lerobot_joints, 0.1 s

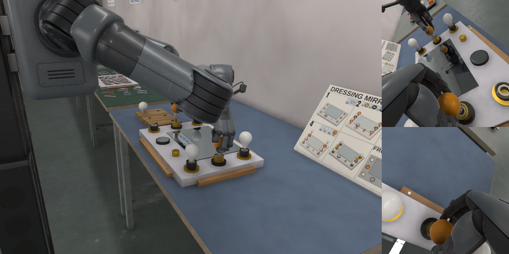R joints 47 45 -63 109 63 -102 166, 498 -117 108, -1 41 -91, -18 -90 -40, 42, tips 16 13 124, 26 73 126, 6 70 125, -14 43 56. L joints 48 77 -65 106 108 -53 -55, 502 254 125, -4 10 -99, -12 99 11, 37, tips 16 -17 123, 26 -70 124, 6 -69 124, -14 -43 56. Torso joints 739. Base. Camera 20 -869 507, 41 84 -36, 90 -44 1
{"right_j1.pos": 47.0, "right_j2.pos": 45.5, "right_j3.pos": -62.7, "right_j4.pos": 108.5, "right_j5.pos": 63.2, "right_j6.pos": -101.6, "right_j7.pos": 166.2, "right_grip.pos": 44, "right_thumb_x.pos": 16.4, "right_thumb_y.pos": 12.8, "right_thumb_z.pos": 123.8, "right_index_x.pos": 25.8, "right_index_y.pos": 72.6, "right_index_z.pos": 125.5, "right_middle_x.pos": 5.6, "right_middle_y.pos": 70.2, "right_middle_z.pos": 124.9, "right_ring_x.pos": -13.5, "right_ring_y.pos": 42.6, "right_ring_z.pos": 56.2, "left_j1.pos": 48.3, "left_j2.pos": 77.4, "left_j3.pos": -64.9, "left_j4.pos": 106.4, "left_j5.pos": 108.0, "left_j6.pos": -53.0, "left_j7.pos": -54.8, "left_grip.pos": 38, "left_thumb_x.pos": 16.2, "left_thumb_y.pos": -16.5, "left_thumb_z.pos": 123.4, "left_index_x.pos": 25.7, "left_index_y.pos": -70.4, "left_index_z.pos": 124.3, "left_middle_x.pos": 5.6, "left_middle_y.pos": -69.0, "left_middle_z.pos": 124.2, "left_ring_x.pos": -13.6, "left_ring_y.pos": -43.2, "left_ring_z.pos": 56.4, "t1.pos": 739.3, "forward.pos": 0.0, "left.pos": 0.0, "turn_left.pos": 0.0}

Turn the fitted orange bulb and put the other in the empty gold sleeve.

{"right_j1.pos": 47.9, "right_j2.pos": 46.3, "right_j3.pos": -64.3, "right_j4.pos": 108.8, "right_j5.pos": 61.9, "right_j6.pos": -100.3, "right_j7.pos": 157.6, "right_grip.pos": 60, "right_thumb_x.pos": 16.4, "right_thumb_y.pos": 8.8, "right_thumb_z.pos": 123.8, "right_index_x.pos": 26.8, "right_index_y.pos": 83.1, "right_index_z.pos": 124.5, "right_middle_x.pos": 5.6, "right_middle_y.pos": 81.6, "right_middle_z.pos": 123.9, "right_ring_x.pos": -13.5, "right_ring_y.pos": 41.6, "right_ring_z.pos": 61.2, "left_j1.pos": 47.8, "left_j2.pos": 76.5, "left_j3.pos": -65.2, "left_j4.pos": 105.6, "left_j5.pos": 107.6, "left_j6.pos": -52.6, "left_j7.pos": -55.2, "left_grip.pos": 22, "left_thumb_x.pos": 17.5, "left_thumb_y.pos": -30.0, "left_thumb_z.pos": 121.4, "left_index_x.pos": 24.7, "left_index_y.pos": -62.6, "left_index_z.pos": 122.5, "left_middle_x.pos": 5.6, "left_middle_y.pos": -63.7, "left_middle_z.pos": 121.9, "left_ring_x.pos": -13.5, "left_ring_y.pos": -42.9, "left_ring_z.pos": 56.3, "t1.pos": 739.4, "forward.pos": 0.1, "left.pos": 0.0, "turn_left.pos": 0.0}
